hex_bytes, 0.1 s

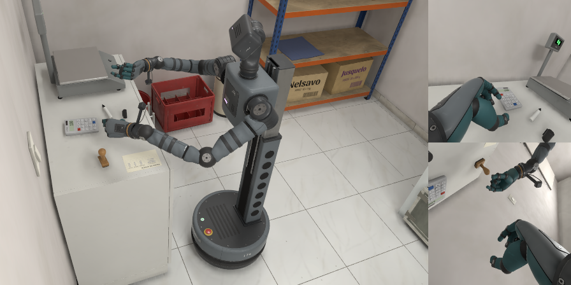R -358 943 1498, -97 -19 -14, 15 -2 -99, 22, tips 15 21 124, 15 73 125, 6 44 74, -10 40 67, -21 39 60. L -336 1069 1289, -32 55 77, 95 22 24, 22, tips 15 -21 124, 15 -72 125, 6 -43 75, -10 -40 67, -21 -39 60. Camera 2011, 6 66 75, 100 -9 0

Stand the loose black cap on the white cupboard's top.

84E7F87E291583A8E8C498008008008008008008008008008008008008008008008127E582E800800800C56800800800800800800800800800800800800800800800
